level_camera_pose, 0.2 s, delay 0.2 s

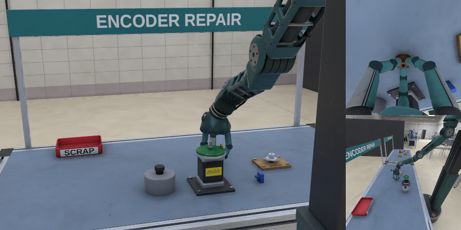R 130 454 1165, 1 100 -1, 68 -1 -73, 11, tips 0 -14 152, 12 7 152, -12 7 152. Base. Camera 476, 0 25 97, 100 1 0
R533614541501600499568499427011t500500500i500500500m500500500 B500500500

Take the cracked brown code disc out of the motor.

R533615541500600499568499427015t500497500i502502500m498502500
